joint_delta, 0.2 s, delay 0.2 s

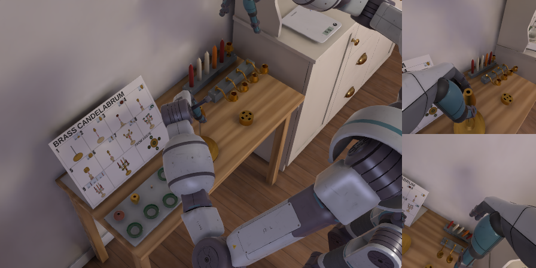R joints 72 38 -45 116 45 -102 52, 680 -139 469, 0 0 -100, 100 0 0, 119, tips 21 -14 152, 30 130 154, 6 130 155. L joints 39 38 -32 105 63 -64 23, 649 105 217, -20 -45 -87, -93 37 2, 33, tips 21 -32 153, 30 -85 154, 6 -86 154. Torso joints 549. Base. Camera -68 888 1485, 41 -45 -79, -75 -67 -1

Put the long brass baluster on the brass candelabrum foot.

L477489491467491535467485t502489498i499505499m500504499 B500500500
